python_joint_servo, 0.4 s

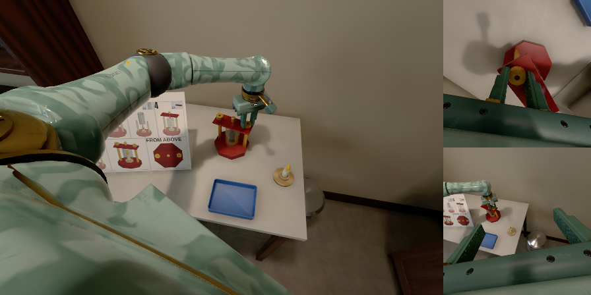R joints 86 67 -30 130 -106 92 -10, 375 -203 1448, 62 60 -50, 74 -67 11, 110. L joints 73 33 -87 64 105 -91 117, 550 266 966, 0 0 -100, -85 53 0, 26. Torso joints 460. Base. Head 37 53. Camera 91 43 1488, 48 36 -80, 60 -80 0
right.servo_j([1.501, 1.165, -0.520, 2.261, -1.856, 1.602, -0.179])
right.gripper.move(0.110)
left.servo_j([1.274, 0.576, -1.514, 1.110, 1.839, -1.588, 2.036])
left.gripper.move(0.026)
torso.move(0.460)
base.move(0.000, 0.000, 0.000)
head.move(0.637, 0.929)

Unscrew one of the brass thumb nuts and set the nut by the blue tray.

right.servo_j([1.503, 1.163, -0.521, 2.261, -1.857, 1.603, -0.178])
left.servo_j([1.295, 0.583, -1.548, 1.117, 1.856, -1.568, 2.623])
left.gripper.move(0.000)
